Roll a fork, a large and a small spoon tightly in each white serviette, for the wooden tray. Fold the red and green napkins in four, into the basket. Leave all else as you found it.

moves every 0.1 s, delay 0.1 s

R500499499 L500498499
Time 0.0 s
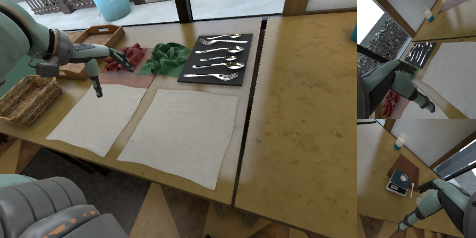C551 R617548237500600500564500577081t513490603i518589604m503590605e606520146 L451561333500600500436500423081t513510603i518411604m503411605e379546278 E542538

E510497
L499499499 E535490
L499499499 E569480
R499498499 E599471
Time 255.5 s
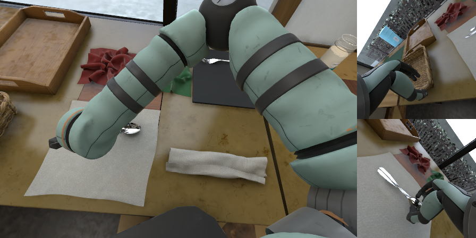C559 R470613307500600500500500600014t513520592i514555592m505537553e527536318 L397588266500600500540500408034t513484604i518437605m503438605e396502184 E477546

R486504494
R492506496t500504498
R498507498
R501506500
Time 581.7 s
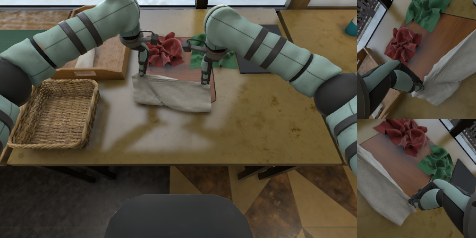C563 R527616346493587451512549586000t513540603i520538604m503542606e585571300 L476614354493587451488451414000t511469606i515459605m502462605e426564300 E500552

R500510505496500501500 L500509505496500500500
R501510506496500500500 L500509505496500500500
R501509505496500500500 L500509505496500501500
R500509503497500501500 L500509503497500501500
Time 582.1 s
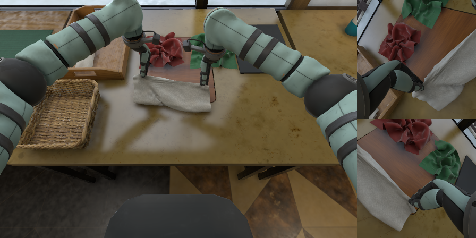C563 R527620349493583445512555583000t513540603i520538604m503542606e581572301 L476618357492583445488445418000t511469606i515459605m502462606e432565302 E500552

R500509502498500501500 L499509501498500501500
R501509501498500500500 L499509501498500501500
R500510501497500500500 L500509501497500501500
R500510501497500500500 L500509501497500500500
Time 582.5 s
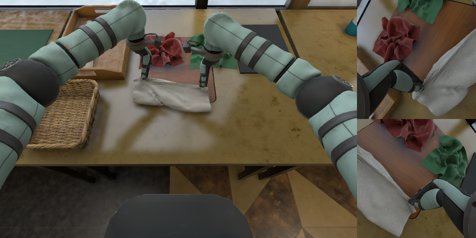C563 R527625350492581442511559580000t513540603i520538604m503542606e577574301 L476623358491581441489441420000t511469606i515459605m502462606e438566302 E500552

R500508501498500500500 L500508501498500500500
R501504500 L500504500
hold
hold
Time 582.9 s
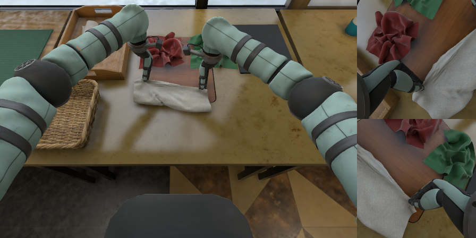C563 R527629351492579439511561578000t513540603i520538604m503542606e575575301 L476626359491579439489439422000t511469606i515459605m502462606e441567302 E500552

hold
hold
hold
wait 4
R500500499499500501500 L499502499499500500500
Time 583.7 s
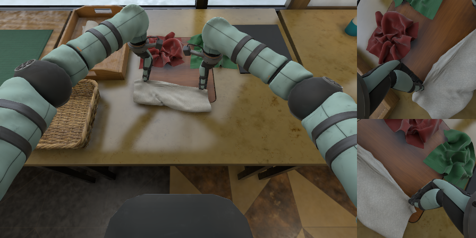C563 R527629351492579439511561578000t513540603i520538604m503542606e575575301 L476626359491579439489439422000t511469606i515459605m502462606e441567303 E500552

R500502500498500501500 L499506500498500500500
R500503500498500500500 L500507501498501501500
R501503500498500500500 L500506500498501501500
R501501499 L500502499
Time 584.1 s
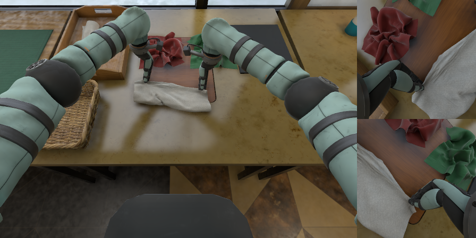C563 R527631352491577437511564576000t513540603i520538604m503542606e573575301 L476630360491577436489436424000t511469606i515459605m502462606e448567303 E500552

hold
L499498497
hold
hold
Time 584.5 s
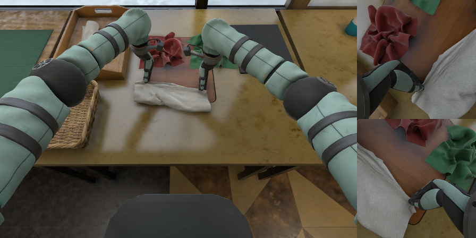C563 R527631352491577437511564576000t513540603i520538604m503542606e573575301 L476630360490577437489436424000t511469606i515459605m502462606e449567303 E500552

Ri497493497
Rt501504498i498497498m500497498 Lt503486495i502505498m501501498
Rt500494500i498506501m500505499 Lt502497498i503496501m501493500
Rt500487501i498513501m500510499 Lt502504499i502487502m501488500
Rt501485502i499513501m501511500 Lt501506499i502488500m500487500
Rt502488502i500511501m501508500 Lt501507500m501491500
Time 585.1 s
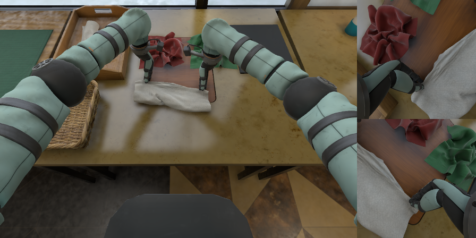C563 R527631352491577437511564576001t511533603i518544606m503548605e573575301 L476630360490577437489436424004t512469604i517452606m503453605e448567303 E500552

Rt501495501i500506500m500503500 Lt500504500i501497499m501496500
Rt500499500m500503501
hold
hold
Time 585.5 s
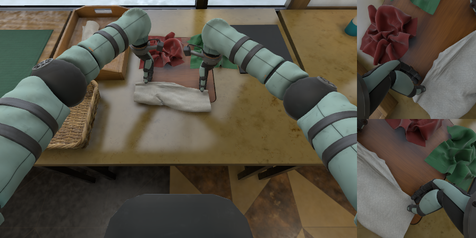C563 R527631352491577437511564576014t513526605i518552605m504551605e573575301 L476630360490577437489436424015t513474604i518447605m504447605e449567303 E500552

Rm500503501
hold
Rm499504501
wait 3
L500497496
Rm500504502
L499498497
